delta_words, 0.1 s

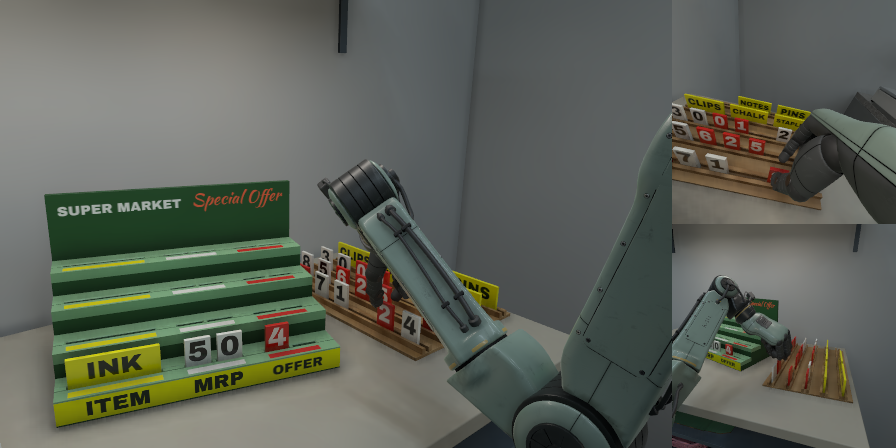R 94 343 812, -18 92 36, 86 -3 50, 9, tips 19 36 148, 21 75 150, 8 52 89, -13 48 79. Base. Camera 416, 1 27 96, 100 -3 0

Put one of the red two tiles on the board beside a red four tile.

R right 1 down 10 close 6t501504501i501494500m500500500r500500500 B500500500
